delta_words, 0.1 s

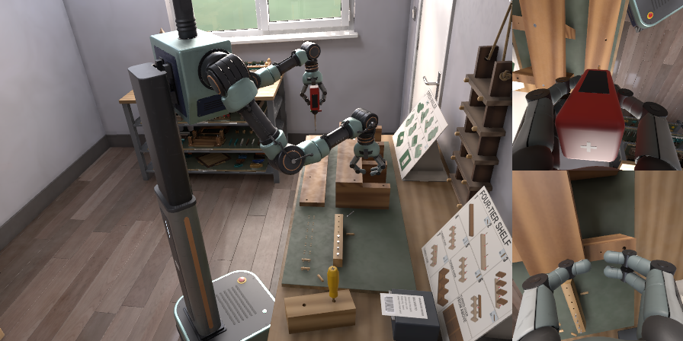R 344 819 1296, 12 99 9, 95 -9 -28, 16, tips 0 -17 130, 12 16 131, -12 16 131. L 201 694 1757, 5 100 -2, -99 5 10, 35, tips 0 25 144, 12 -28 146, -12 -28 147. Base. Camera 1784, -5 51 86, 100 10 0

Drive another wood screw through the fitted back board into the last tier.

R left 10 down 2 near 8 tipnear 2 ccw 17 tipleft 1 open 1t500500500i500500500m500500500 L up 1 tipaway 0 close 15t500467484i500529490m500529489 B500500500
